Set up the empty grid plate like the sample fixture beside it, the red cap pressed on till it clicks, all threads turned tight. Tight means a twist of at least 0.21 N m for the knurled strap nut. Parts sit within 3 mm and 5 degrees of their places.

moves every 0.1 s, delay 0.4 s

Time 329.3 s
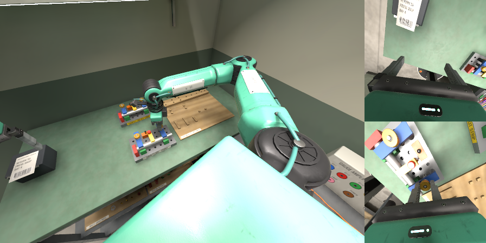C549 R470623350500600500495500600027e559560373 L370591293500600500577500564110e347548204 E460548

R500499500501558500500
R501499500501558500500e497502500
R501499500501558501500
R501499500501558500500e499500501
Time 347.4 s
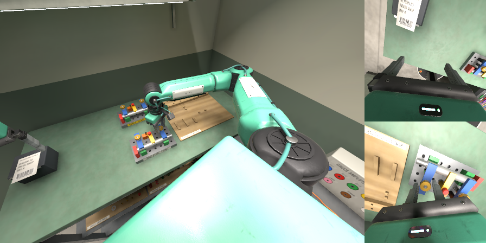C549 R470627350500600500468500405036e560569373 L370593293500600499577500564110e347549204 E460548

R501499500500442500500
R501499499499442500500
R501499499499442500500
R500499499500442500500e499496501
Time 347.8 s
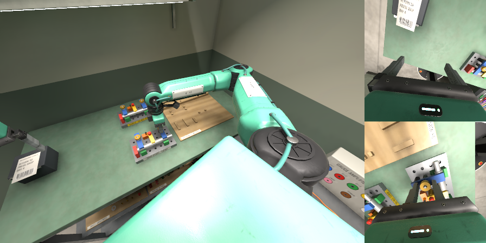C549 R470627350500600500550500414036e560567373 L370593293500600500577500564110e347549204 E460548

R500499499500442500500
R500499499500442500500
R501499500500442500500
R501499500500442500500e497496500
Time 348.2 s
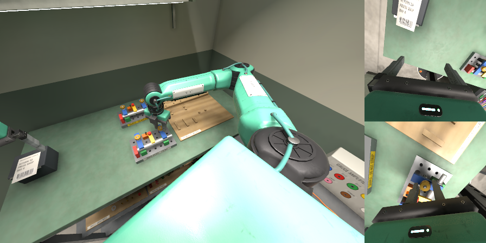C549 R470627350500600500598500480036e560566373 L370593293500600499577500564110e347549204 E460548

R501499499500442500500
R500499499500442500500
R501500499500442500500
R501499499500446500500
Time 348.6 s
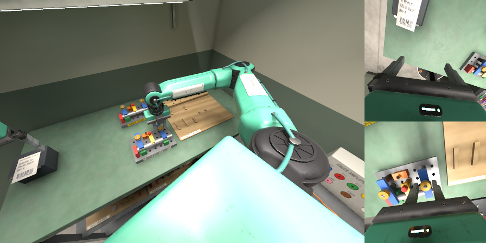C549 R470627350500600500581501559036e560565373 L370593293500600500577500564110e347549204 E460548

R501499499501465500500
hold
R500499499500498500500
hold
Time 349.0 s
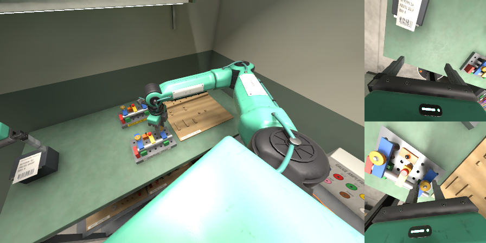C549 R470628350500600499510501599036e560565373 L370594293500600499577500564110e347549204 E460548

hold
R501500499500500500464
hold
hold
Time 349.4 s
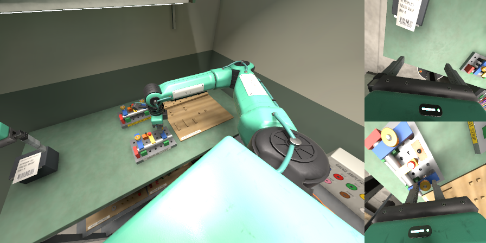C549 R470628350500600500489500599036e560565373 L370594293500600499577500564110e347549204 E460548

hold
R501499500500504500500e499496501
R501499500500524500500
R501499500501545500500
